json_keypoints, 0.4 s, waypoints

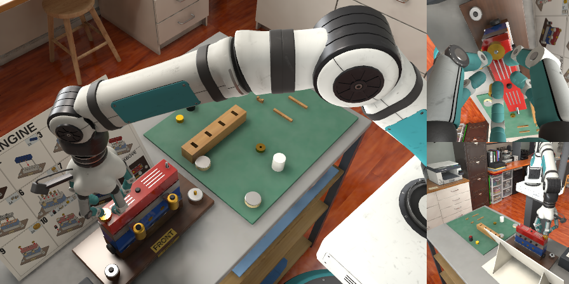R 506 462 223, 0 0 -100, 43 -90 0, 36, tips 0 -26 147, 24 -8 147, 15 21 147, -15 21 147, -24 -8 147. Base. Camera 43 588 951, 47 -41 -78, -65 -76 1
{"arm": {"points": [505.7, 461.7, 343.5, 493.7, 487.0, 223.6, 517.5, 436.8, 223.4], "thumb": [0.0, -25.8, 147.0], "index": [24.4, -7.8, 146.6], "middle": [15.3, 21.0, 146.6], "ring": [-15.2, 20.6, 146.9], "little": [-24.3, -7.8, 146.6]}, "base": [0.0, 0.0, 0.000]}

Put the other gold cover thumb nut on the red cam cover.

{"arm": {"points": [504.6, 331.0, 347.2, 483.3, 348.7, 227.1, 527.2, 313.9, 227.3], "index": [24.2, -8.5, 146.7], "middle": [15.3, 21.1, 146.7], "ring": [-15.2, 20.4, 146.9], "little": [-24.1, -7.8, 146.7]}}
